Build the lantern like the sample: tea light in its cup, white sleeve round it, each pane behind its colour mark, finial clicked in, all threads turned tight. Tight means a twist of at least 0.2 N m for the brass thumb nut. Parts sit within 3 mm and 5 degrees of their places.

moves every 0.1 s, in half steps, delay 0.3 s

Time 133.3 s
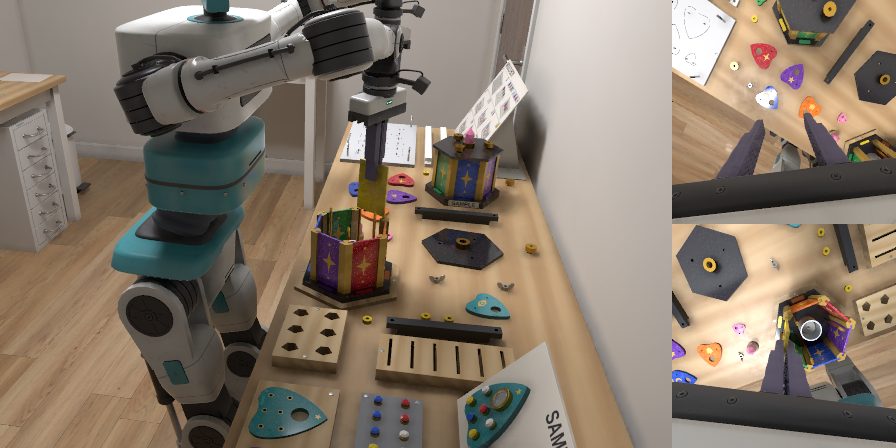C527 R524617531499600500437500422003e503538460 L533600621499600500556500417061e480554669

R500510500
hold
hold
hold
R500520500
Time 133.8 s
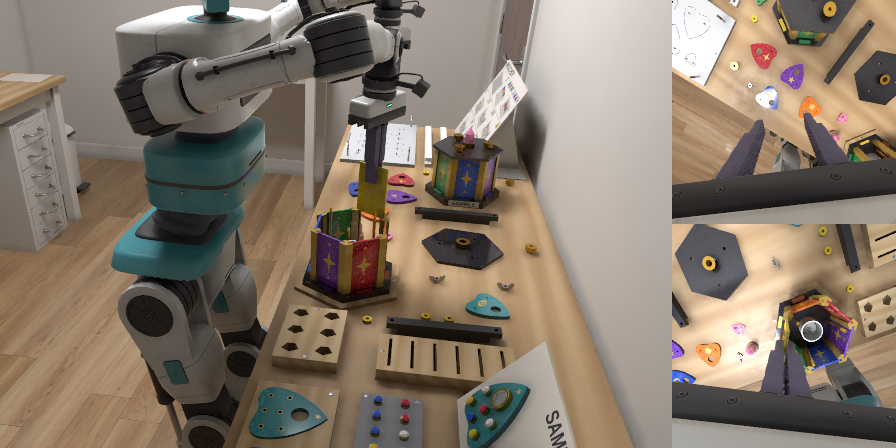C527 R524619531499600500438500422003e503539460 L533600621499600500556500417061e480554669

R500540500e505512504
R500552500
R500556500
R500560500
R500560500
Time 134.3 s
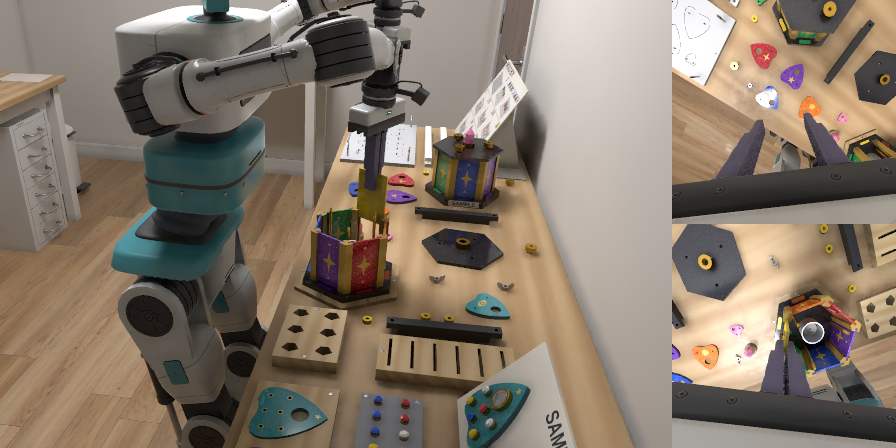C527 R524625531499600500438500422003e504542461 L533600621499600500556500417061e480554669

R500558500
R499552502
R500538500
R500522500
R500510500
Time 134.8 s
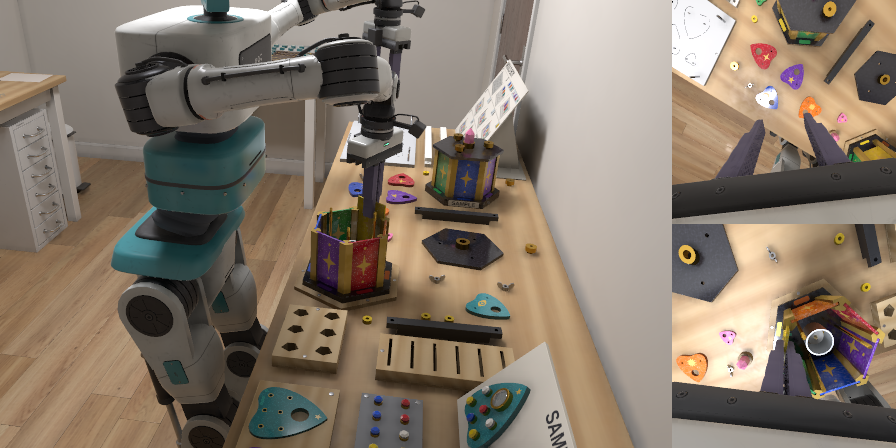C527 R524641531499600500438500422003e507550462 L533600621499600500556500417061e480554669

hold
hold
R500500500500500500513
hold
hold
hold
